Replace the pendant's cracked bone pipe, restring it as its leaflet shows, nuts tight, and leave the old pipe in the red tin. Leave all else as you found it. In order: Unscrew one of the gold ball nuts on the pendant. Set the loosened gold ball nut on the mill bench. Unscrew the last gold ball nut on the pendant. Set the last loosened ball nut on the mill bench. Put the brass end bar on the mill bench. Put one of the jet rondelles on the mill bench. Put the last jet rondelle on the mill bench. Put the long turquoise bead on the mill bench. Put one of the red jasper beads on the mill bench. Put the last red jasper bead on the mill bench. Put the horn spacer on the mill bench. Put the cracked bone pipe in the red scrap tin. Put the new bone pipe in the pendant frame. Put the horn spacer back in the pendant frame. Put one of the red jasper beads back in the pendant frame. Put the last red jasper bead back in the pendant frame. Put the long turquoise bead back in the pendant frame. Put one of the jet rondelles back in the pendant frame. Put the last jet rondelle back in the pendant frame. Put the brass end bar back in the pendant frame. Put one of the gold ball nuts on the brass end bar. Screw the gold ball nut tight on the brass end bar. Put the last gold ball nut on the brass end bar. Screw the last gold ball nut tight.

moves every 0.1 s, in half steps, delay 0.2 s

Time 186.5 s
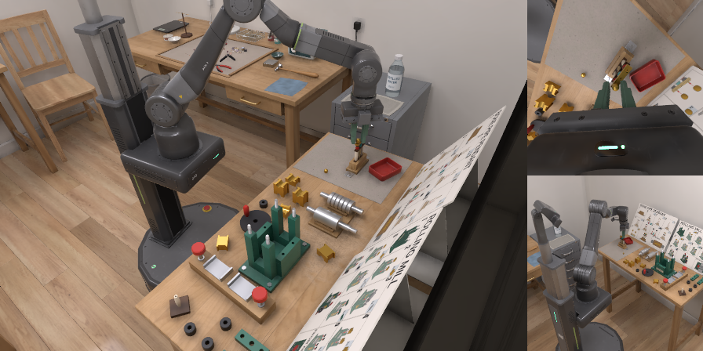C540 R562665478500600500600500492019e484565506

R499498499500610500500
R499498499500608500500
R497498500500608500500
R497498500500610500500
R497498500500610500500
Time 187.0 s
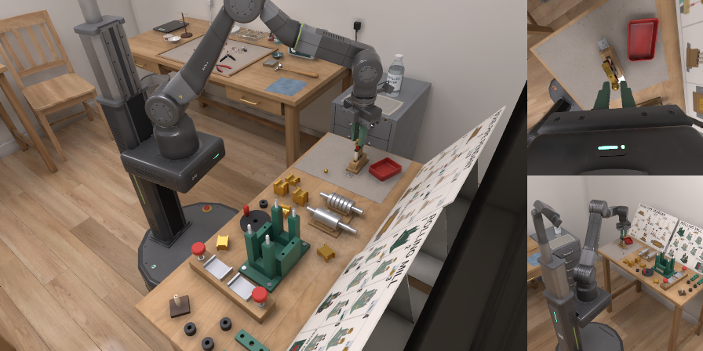C540 R562665478500600500543500410019e484565506

R497498500500610500500
R499498499500610500500
R500498500500610500500
R497500500500610500500
R497500500499610499500
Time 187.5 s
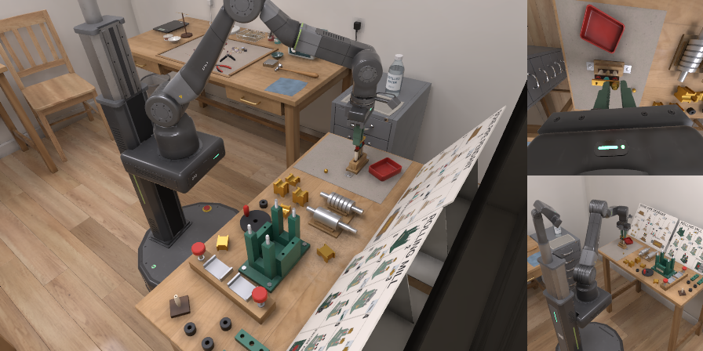C540 R562665478500600500443500418019e484565506

R497498500499610499500
R499498501500610500500
R499498499500610500500
R499498499500610500500
R497498500501610499500
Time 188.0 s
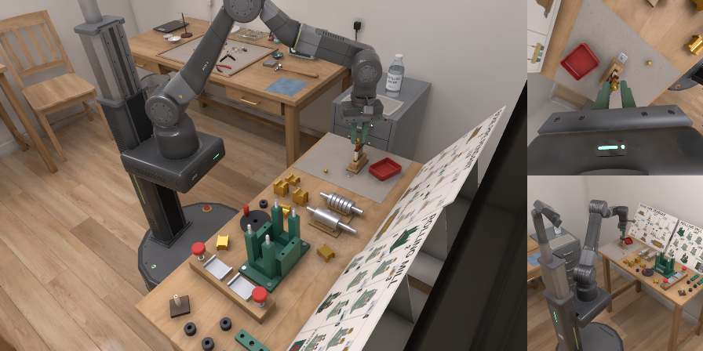C540 R562665478500600500402500518019e484565506

R497498500499610499500
R497498500499610499500
R497498500500610500500
R499498499500584500500
R499500499500540500500
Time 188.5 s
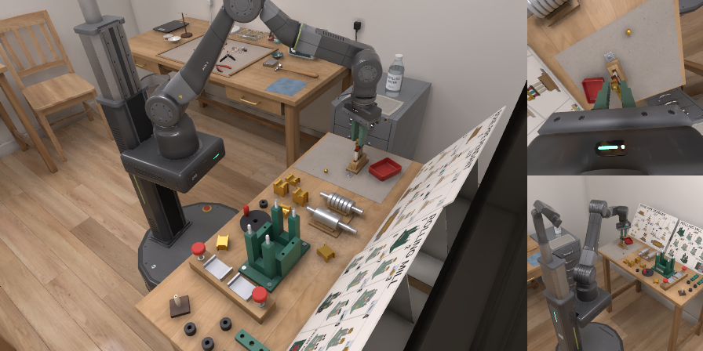C540 R562665478500600500457500590019e484564506

hold
R497498500
hold
R497498500500500500481
hold
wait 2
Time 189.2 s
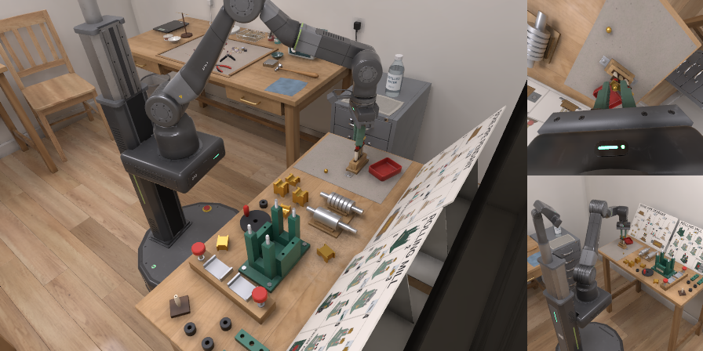C540 R562665478500600500495500600019e484565506

hold
hold
R499498499500474500500
R499498499500430500500
R497498500501400499500
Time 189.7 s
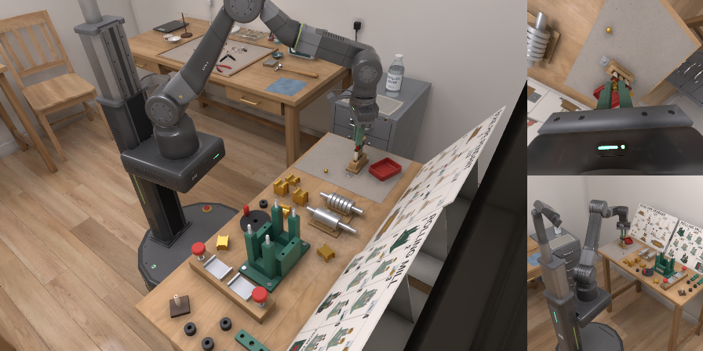C540 R562665478500600500492500600012e484565506

R499498501501392499500
R499498501500390500500
R497498500500390500500
R497498500500390500500
R497498500500390500500
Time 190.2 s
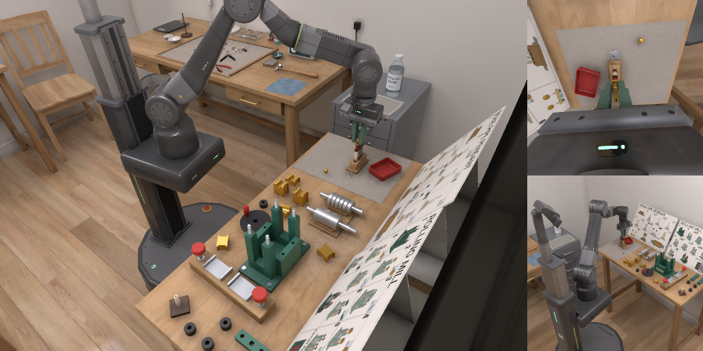C540 R562665478500600500414500551012e484565506

R497498500500390500500
R497498500500390500500
R497498500500390500500
R499498499501390501500
R499498499501390501500
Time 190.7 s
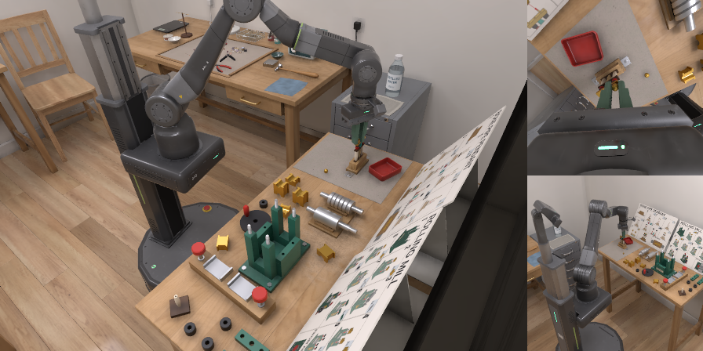C540 R562665478500600500418500443012e484564507

R497498500500390500500
R497498500501390499500
R497498500501390499500
R499498499500390500500
R497498500500390500500
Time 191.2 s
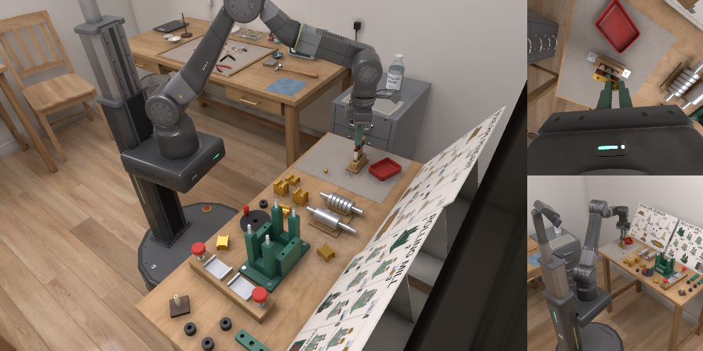C540 R562665478500600500499500400012e484565506

R497498500500390500500
R497498500500390500500
R497498500500390500500
R497498500501392499500
R497498500501392499500
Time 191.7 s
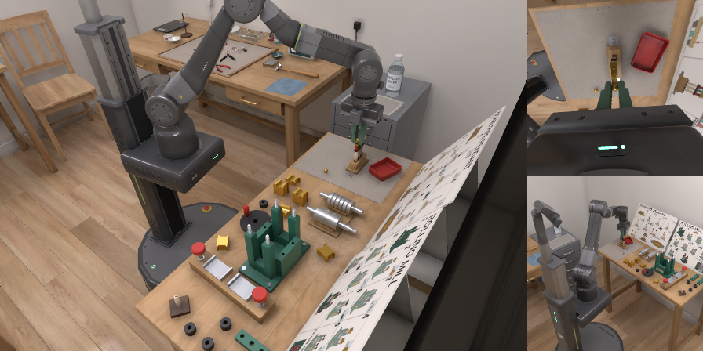C540 R562665478499600500586500449012e484565506

R499498499500390500500
R499498499500390500500
R499498501500390500500
R497498500500390500500
R497498500500390500500
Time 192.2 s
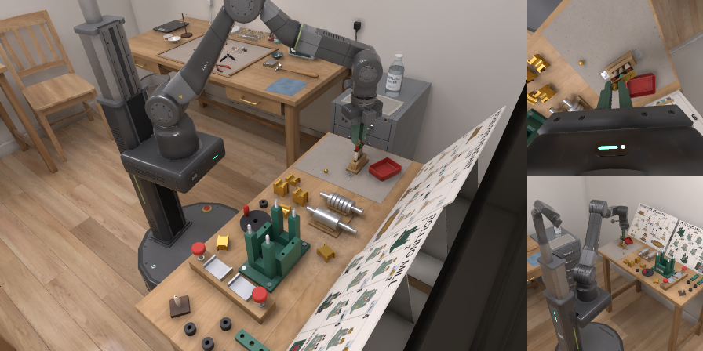C540 R562665478500600500588500548012e484565506

R497498500501414499500
R497498500501460499500
R497498500500490500500
hold
hold
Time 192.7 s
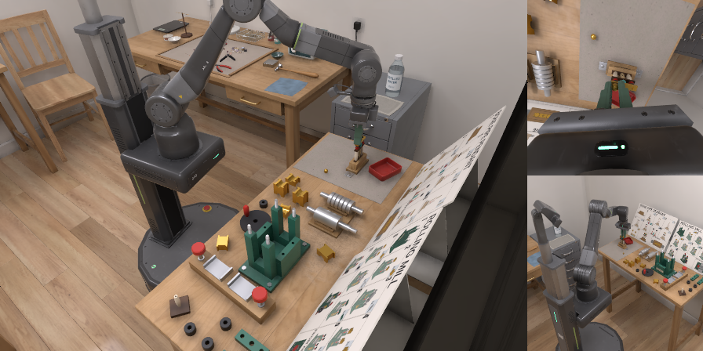C540 R562665478500600500535500594012e484564506

R499498499500500500510
R499498499500500500508
hold
hold
hold
hold
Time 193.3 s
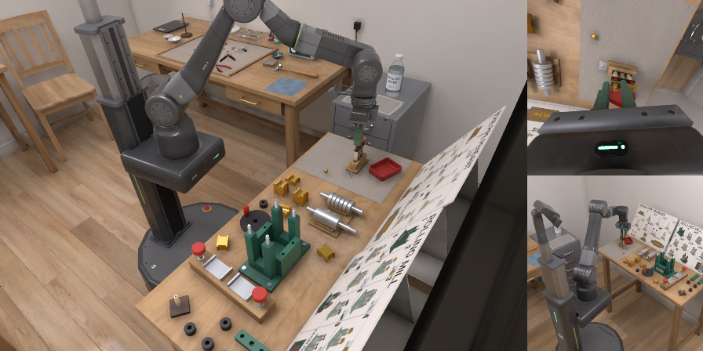C540 R562665478500600499535501594020e484564506

R497500500500526500500
R497500500500570500500
R497498500500598500500
R497498500500606500500
R497498500500608500500
R499498499500610500500
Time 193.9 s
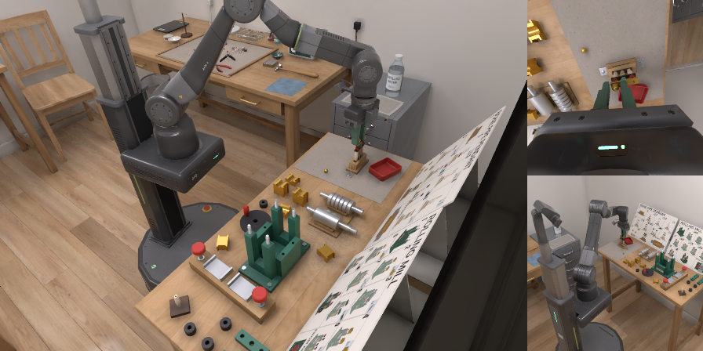C540 R562665478500600500585501553020e484565506

R500498500499610499500
R499498501499608499500
R497498500500608500500
R497498500500608500500
R497498500500608500500
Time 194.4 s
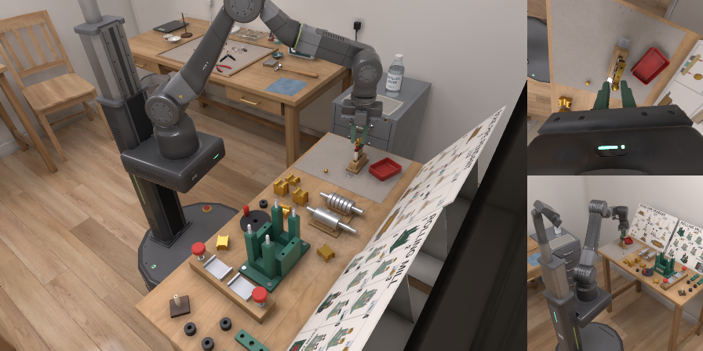C540 R562665478500600500589500454020e484565506

R497498500500608500500
R499498499500608500500
R499498499500608500500
R497498500500608500500
R497498500500610500500
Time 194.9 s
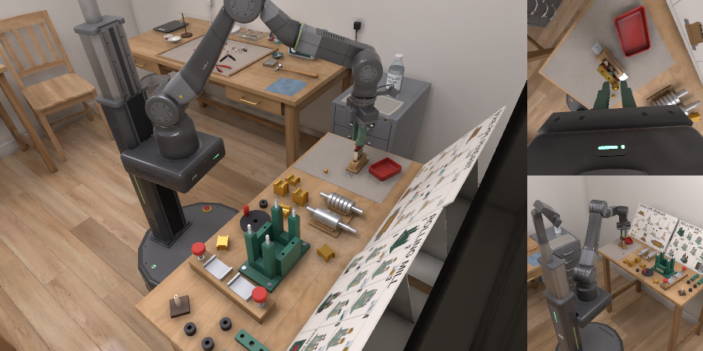C540 R562665478499600500516500401020e484565506

R497498500500610500500
R497498500500608500500
R497498500499608499500
R499498499499608499500
R499500499500608500500
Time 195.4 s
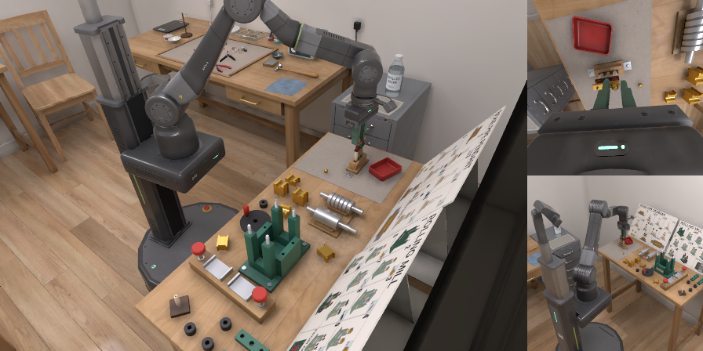C540 R562665478500600500417500444020e484564506

R497500500500608500500
R497498500500608500500
R499496501500608497500
R499498499499610499500
R497498500500610500500
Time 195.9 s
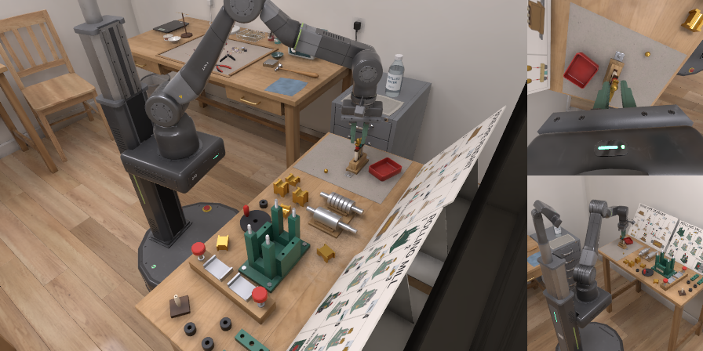C540 R562665478500600500405500533020e484565506

R497500500500608500500
R497498500500608500500
R499498499500588500500
R499496499500552500500
R497496500500522500500
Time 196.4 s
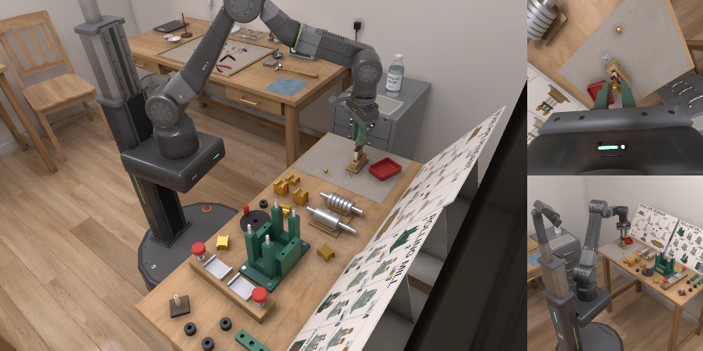C540 R562665478500600500478500598020e484565506

hold
hold
hold
R499498499499500499481
hold
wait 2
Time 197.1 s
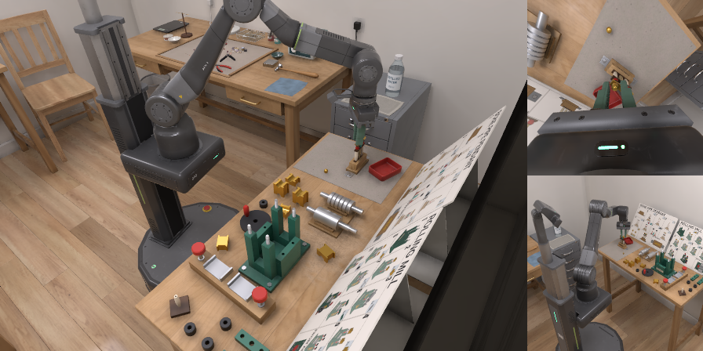C540 R562664478500600500494500600020e484564506

hold
hold
R497500500500476500500
R497500500500434500500
R499500501501408501500
R499500501501400501500
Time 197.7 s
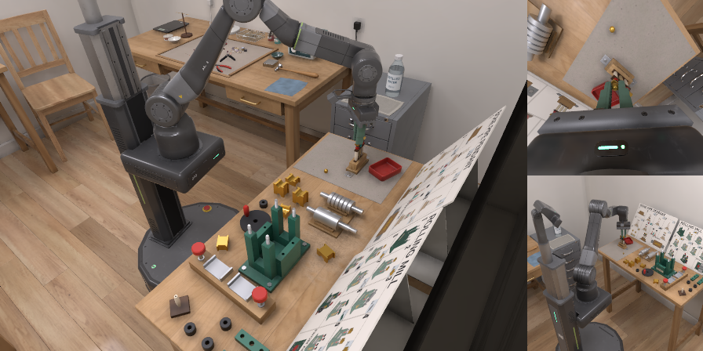C540 R562664478500600499471501596012e484564507

R497500500501396499500
R497500500501396499500
R497500500501398501500
R497500500501398501500
R497500500500396500500
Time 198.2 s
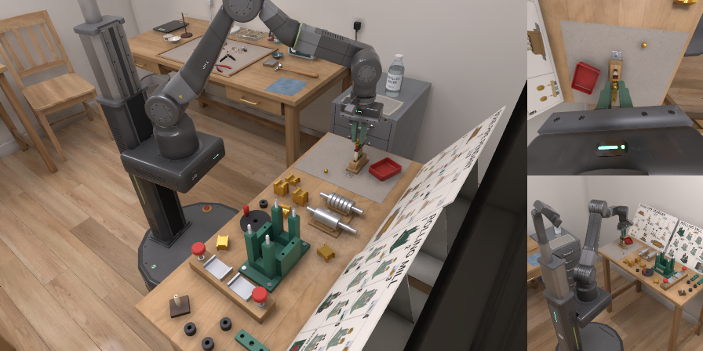C540 R562664478501600500408501539012e483564506

R497500500500396500500
R497500500500398500500
R497500500500398500500
R497500500500396500500
R497500500500396500500
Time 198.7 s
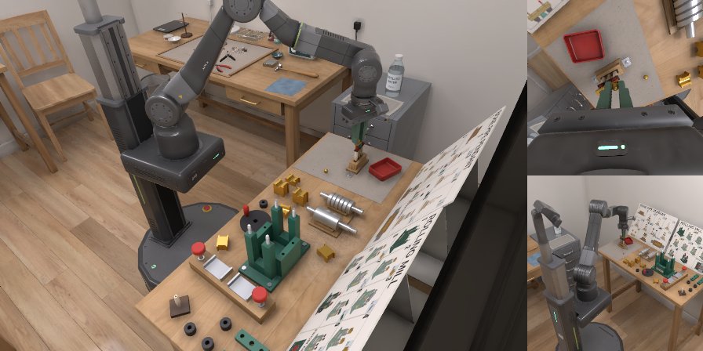C540 R562664478500600500416500446012e484564506

R497500500500398500500
R497500500500398500500
R499500499500398500500
R499500499500398500500
R497500500500396500500
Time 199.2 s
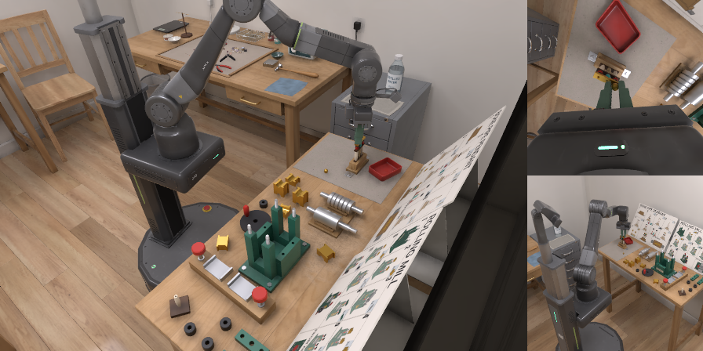C540 R562664478500600500499500400012e484564506

R497500500500396500500
R497500500500398500500
R499500499500398500500
R499500499500396500500
R497500500500396500500
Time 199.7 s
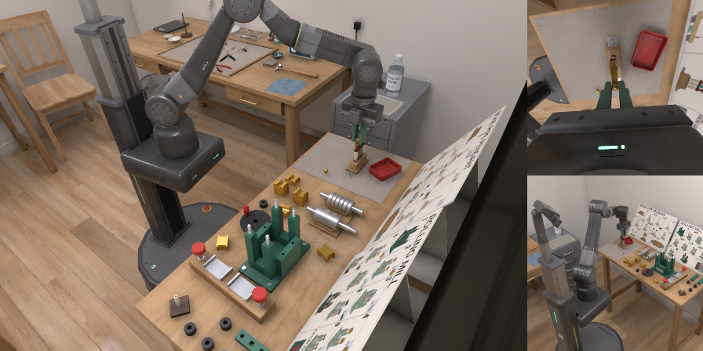C540 R562664478500600500582500443012e484564506

R497498500500412500500
R497496500500440500500
R499492499500460500500
R499488499500470500500
R497490500501478499500
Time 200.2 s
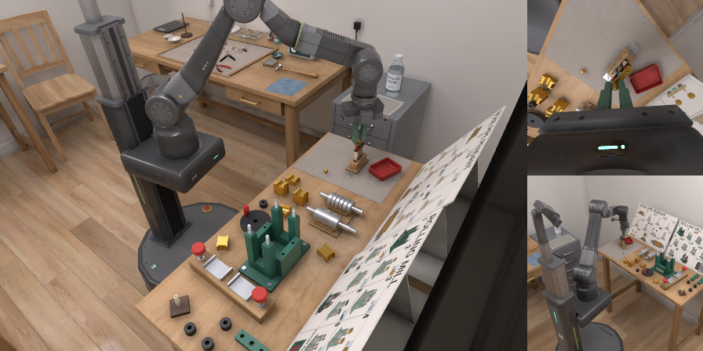C540 R562664478499600500599501517012e484565506

R497494500
hold
hold
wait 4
R497494500
R497488503499502499500
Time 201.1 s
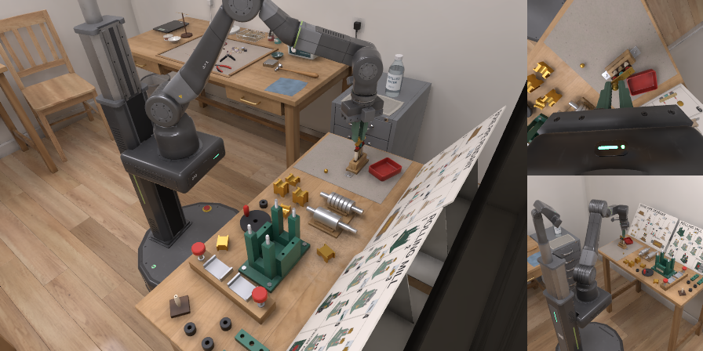C540 R562663478500600500596500530012e483564506

R497482516499516499500
R496480529500532500500
R497486521500548500500
R497498513500558500500
R496512534501552501500
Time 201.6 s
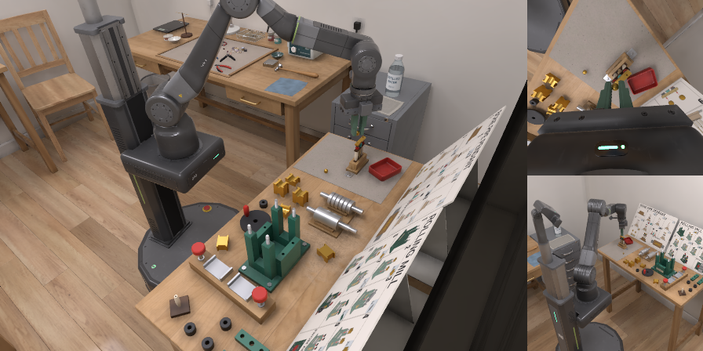C540 R562659482500600500599500513012e481562508

R494524567500542500500
R492540584500538500500
R491554583500538500500
R493570571500538500500
R495578557500536500500
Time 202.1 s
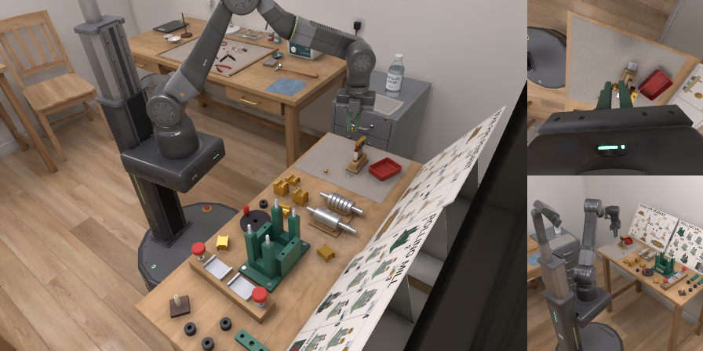C540 R561666497500600500595500468012e482562514

R495572536501536499500
R495562517501534499500
R498544506501522499500
R497528503
R497518500
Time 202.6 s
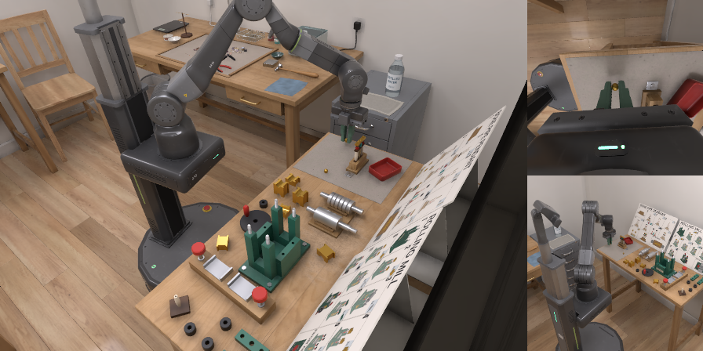C540 R560686508500600500579500439012e488568521

R499514499
R499508499
R499504499
hold
hold
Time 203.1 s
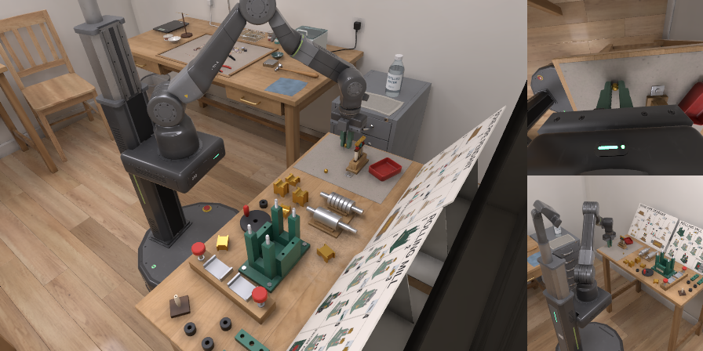C540 R560690508500600500579500438012e491571521

R497498500
hold
R497498500500500500510
hold
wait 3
R499492499
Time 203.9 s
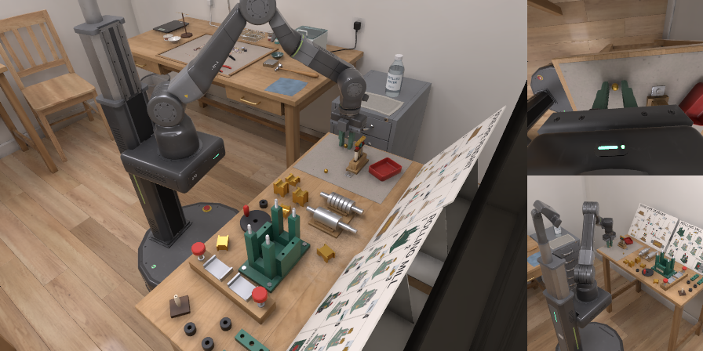C540 R560691508500600500579500438022e491571521

R499486499
R499476499
R499468499
R497456495
R499446489
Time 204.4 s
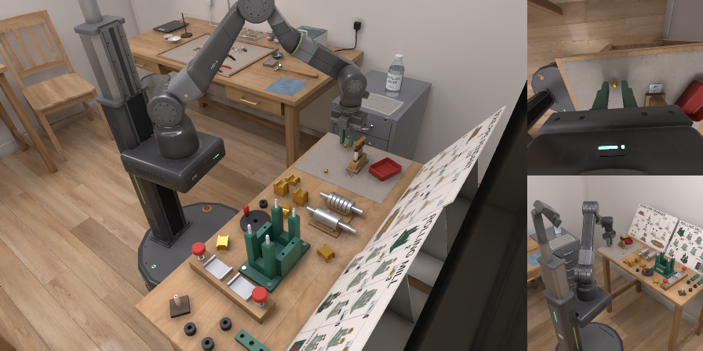C540 R560686508500600500579500438022e489569521

R501434474
R503430460
R507432447
R509440439
R511448430
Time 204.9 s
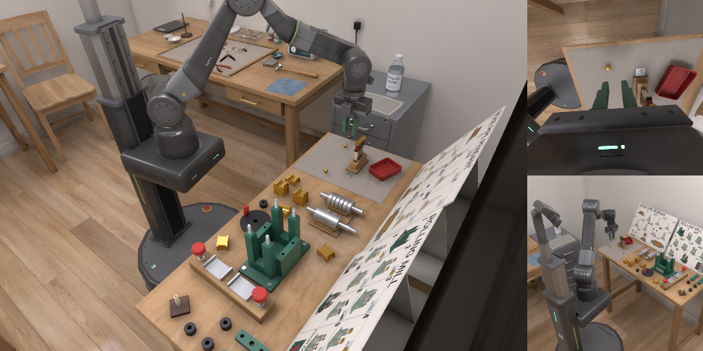C540 R561669500500600500579500438022e483563517

R510460429
R508482437
R507504450
R504520471
R498526490
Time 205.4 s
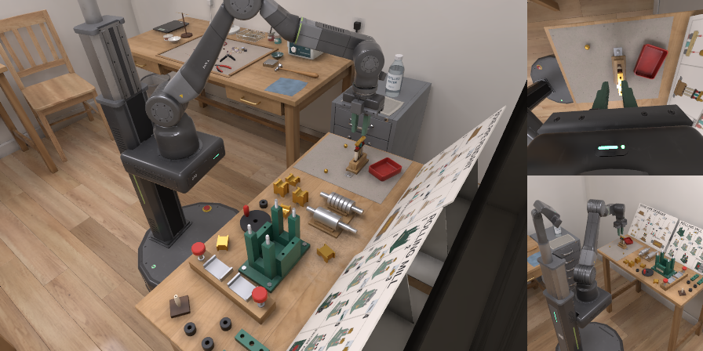C540 R564662482500600500579500438022e484565509

R497520500
R497512500
hold
R497500500
hold
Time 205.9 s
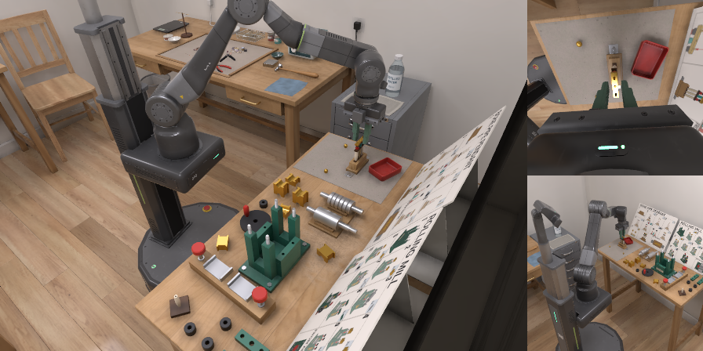C540 R564667481500600500579500438022e486566508

hold
R497498500500500500478
hold
hold
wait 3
R499498499
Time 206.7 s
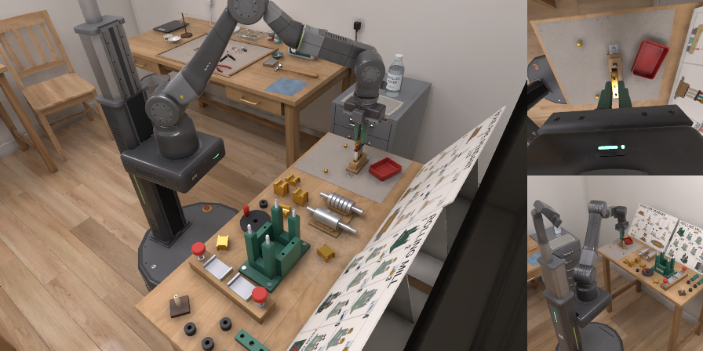C540 R564667481500600500579500438010e486566508

R499494499
R499488499
R497478500
R497470503
R498470517
R502476534
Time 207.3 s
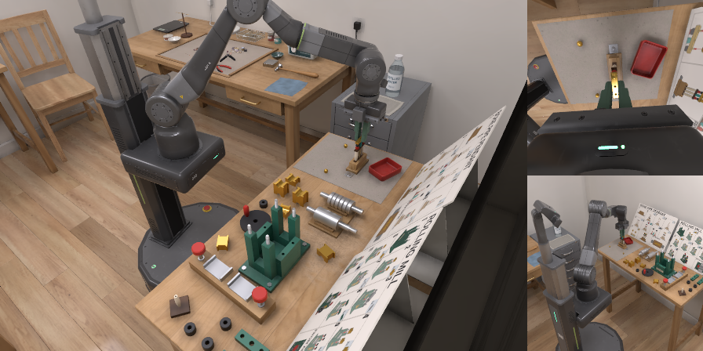C540 R564664481500600500579500438010e485566508

R503502554
R504530565
R502552564
R502562552
R501570541
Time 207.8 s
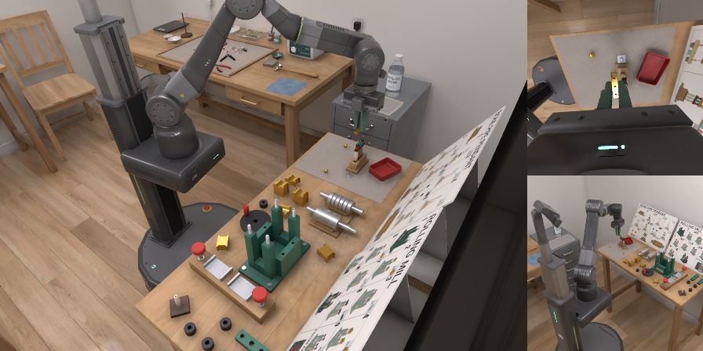C540 R566665494500600500579500438010e486565515

R500574530
R500564518
R498552506
R497538500
R497526500
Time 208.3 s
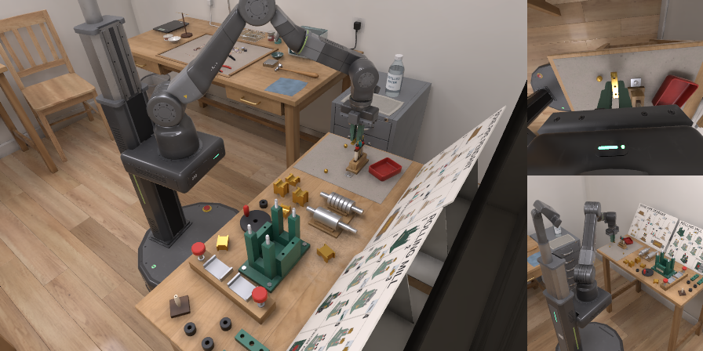C540 R566684503499600500579500438010e492572518

R497518500
R497514500
R499510499
R499504499
hold
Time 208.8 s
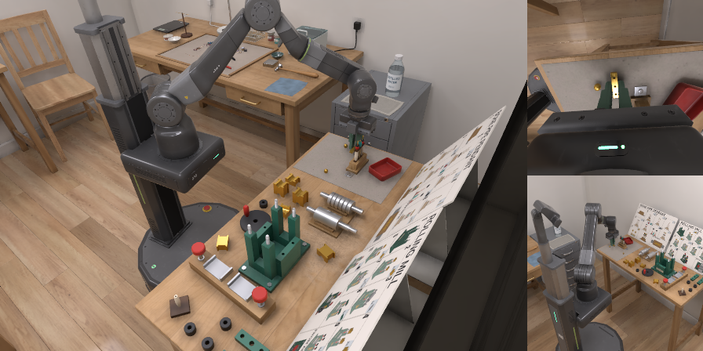C540 R566690503500600500579500438010e494575518

hold
R497498500500500500512
hold
hold
hold
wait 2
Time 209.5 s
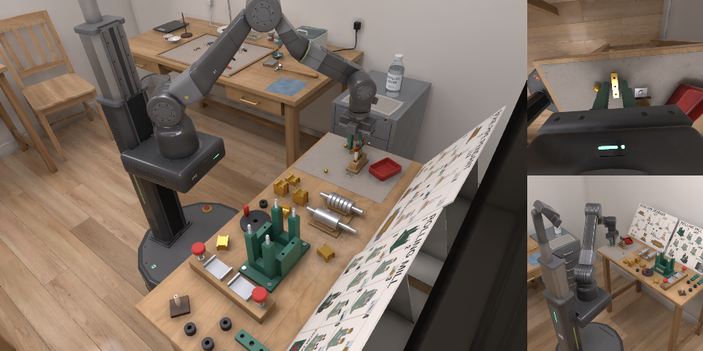C540 R566691503499600500579500438022e495575518

R499496499
R499490499
R499480499
R497470500
R497458497
R497446495
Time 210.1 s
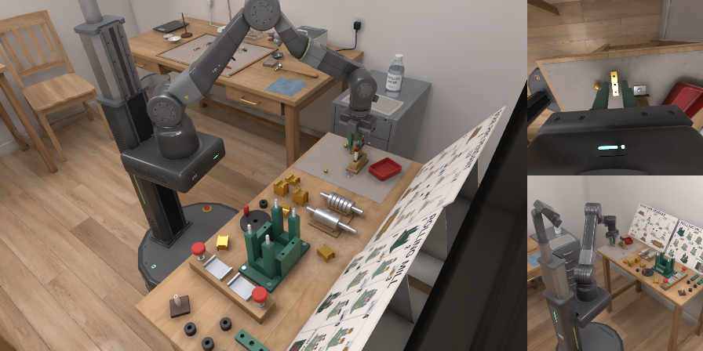C540 R566688503500600500579500438022e494574518

R499430486
R500418473
R500418455
R501424442
R501448439
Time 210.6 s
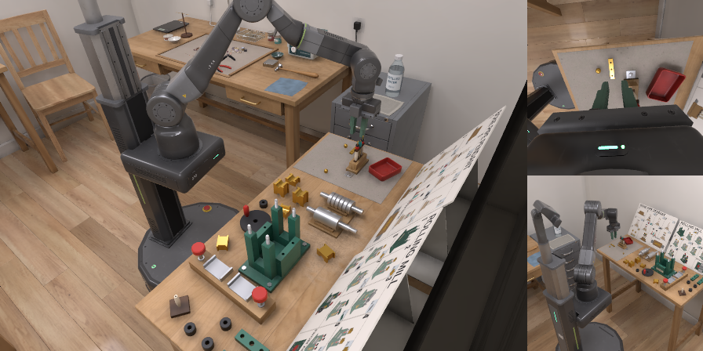C540 R566670498500600500579500438022e488568517

R501478442
R500506457
R497524482
R497528497
R497524500
